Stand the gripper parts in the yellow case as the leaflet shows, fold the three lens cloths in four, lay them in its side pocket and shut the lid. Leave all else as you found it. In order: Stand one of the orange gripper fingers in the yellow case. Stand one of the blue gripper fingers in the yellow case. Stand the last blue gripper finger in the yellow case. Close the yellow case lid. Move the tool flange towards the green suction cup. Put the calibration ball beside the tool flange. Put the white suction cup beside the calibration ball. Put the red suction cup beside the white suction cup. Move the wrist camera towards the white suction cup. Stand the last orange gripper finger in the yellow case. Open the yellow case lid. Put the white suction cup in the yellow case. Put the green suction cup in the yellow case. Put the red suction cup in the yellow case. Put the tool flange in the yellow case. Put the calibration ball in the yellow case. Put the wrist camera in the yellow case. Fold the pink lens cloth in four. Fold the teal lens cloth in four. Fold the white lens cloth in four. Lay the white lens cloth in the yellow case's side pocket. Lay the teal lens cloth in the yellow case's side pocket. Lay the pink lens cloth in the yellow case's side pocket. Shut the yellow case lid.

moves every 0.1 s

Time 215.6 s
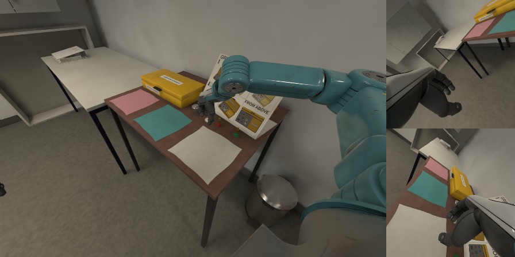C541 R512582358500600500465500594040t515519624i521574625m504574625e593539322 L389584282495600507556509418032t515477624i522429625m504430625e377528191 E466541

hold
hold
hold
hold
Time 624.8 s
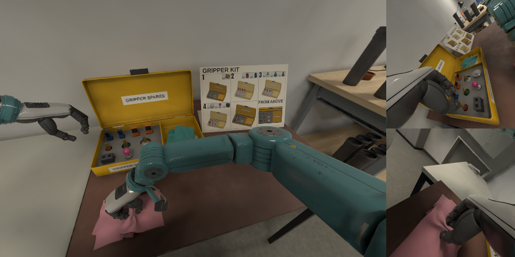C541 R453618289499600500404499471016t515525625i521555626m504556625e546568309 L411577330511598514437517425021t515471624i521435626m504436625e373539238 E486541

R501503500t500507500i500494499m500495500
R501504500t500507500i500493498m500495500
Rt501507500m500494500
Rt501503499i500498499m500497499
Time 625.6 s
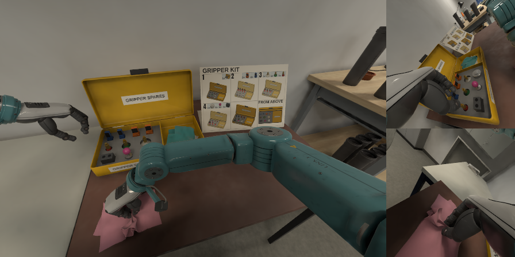C541 R453618289499600499404499471001t514532624i521547625m505549625e546568309 L411577330511598514437517425021t515471624i521435626m504436625e373539238 E486541

Rm500488493
Ri497477487
Rt505537482m500487493
Rt505538482
hold
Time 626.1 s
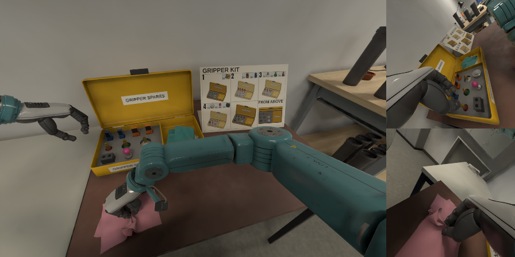C541 R453618289499600499404499471001t514532624i521548625m504549625e547568309 L411577330511598514437517425021t515471624i521435626m504436625e373539238 E486541

hold
R501505500m502487493
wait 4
R500505500500500499500
hold
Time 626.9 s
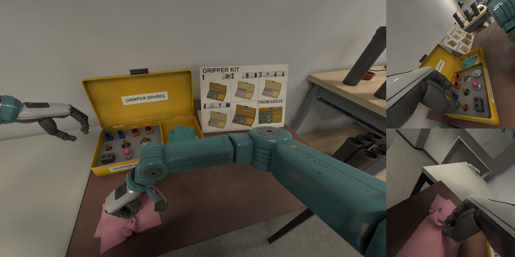C541 R453618288499600500404499471001t514532624i521548625m503548625e546568309 L411577330511598514437517425021t515471624i521435626m504436625e373539238 E486541

R501505500
hold
R500499500
R500497500
R500494500t506539482
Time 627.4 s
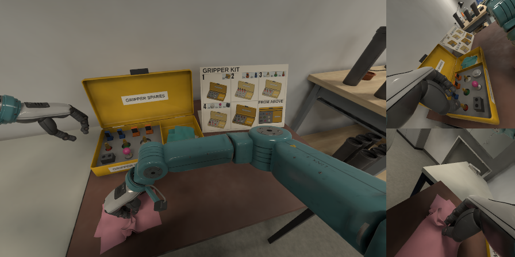C541 R453617288500600500404500471001t514532624i521548625m503548625e546568309 L411577330511598514437517425021t515471624i521435626m504436625e373539238 E486541

R501489500
R501485500m503487493
R500483500
R500484500
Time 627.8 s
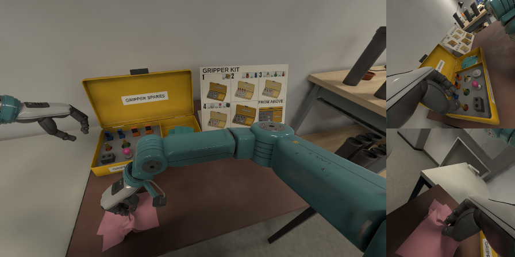C541 R453611288500600500404499471001t514533625i521548625m503548626e546565310 L411577330511598514437517425021t515471624i521435626m504436625e373539238 E486541

R500484501m503487492
R500484501
R500484500
R500484500
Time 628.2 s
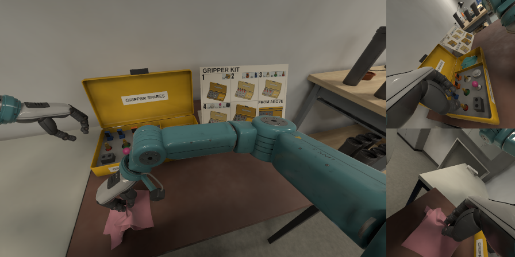C541 R453604289500600500404499471001t514533625i521548625m503548626e546562311 L411577330511598514437517425021t515471624i521435626m504436625e373539238 E486541

R500484500
R500484500500499499500
R500484500
R500484500
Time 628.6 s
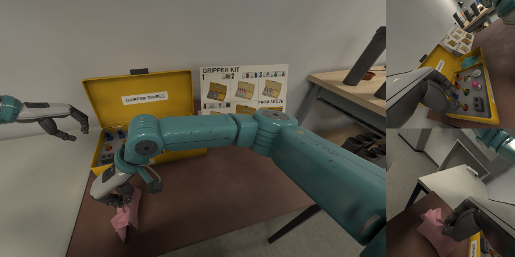C541 R453597289500600500404500470001t514533625i521548625m503548626e545558312 L411577330511598514437517425021t515471624i521435626m504436625e373539238 E486541

R500484500
R500485500
R500486499
R500488500
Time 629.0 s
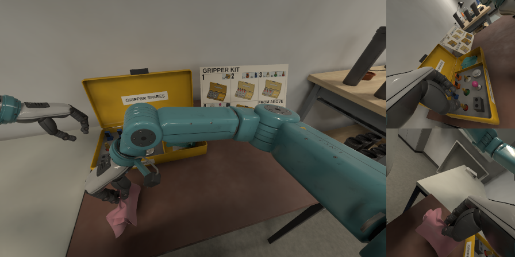C541 R453591288500600500404500470001t514533625i521548625m503548626e545555313 L411577330511598514437517425021t515471624i521435626m504436625e373539238 E486541

R500491500
R500495500
hold
hold
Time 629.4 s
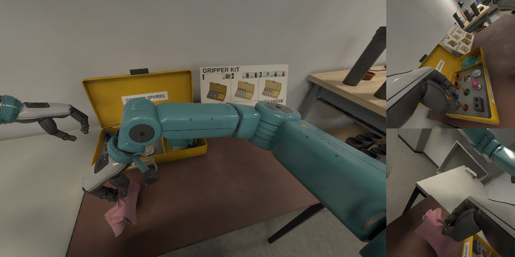C541 R453589288500600500404500470001t514533625i521548625m503548626e544553313 L411577330511598514437517425021t515471624i521435626m504436625e373539238 E486541

hold
hold
hold
hold
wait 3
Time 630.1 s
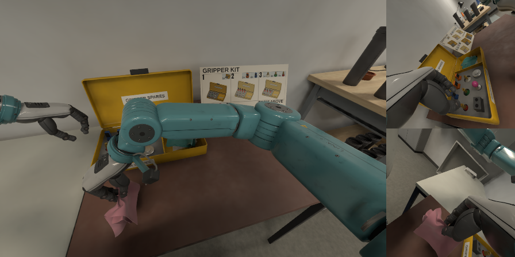C541 R453589288500600500404500470001t514533625i521548625m503548626e544553313 L411577330511598514437517425021t515471624i521435626m504436625e373539238 E486541

R504500503500505500500e506495502
R509499506500509500500
R515499509500513500500
R517499511500516500500
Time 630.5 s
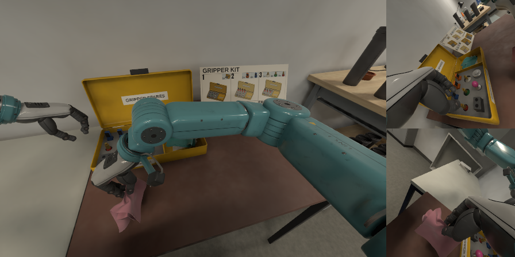C541 R458589291500600500401500485001t514533625i521548625m503548626e549552314 L411577330511598514437518425021t515471624i521435626m504436625e373539238 E486541

R518499511501517500500
R518499511501517500500
R518499512500517500500
R518499512500517500500
